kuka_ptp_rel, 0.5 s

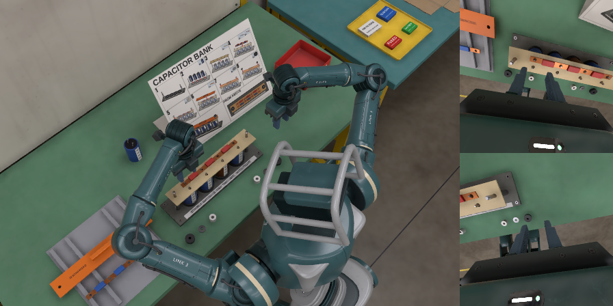R joints 123 56 -86 117 -58 109 -115, 335 -227 171, -1 -1 -100, 2 -100 1, 33. L joints 123 31 -94 99 -60 100 -111, 403 110 168, -1 2 -100, 1 -100 -2, 38. Torso joints 244. Base. Camera -191 476 1394, 39 -35 -85, -69 -72 -1

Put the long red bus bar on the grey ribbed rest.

R: PTP_REL {A1 0.04, A2 -0.10, A3 0.02, A4 -0.05, A5 0.05, A6 0.03, A7 0.06}
L: PTP_REL {A1 -2.71, A2 -14.92, A3 -0.84, A4 -8.90, A5 -0.99, A6 -4.63, A7 4.51}
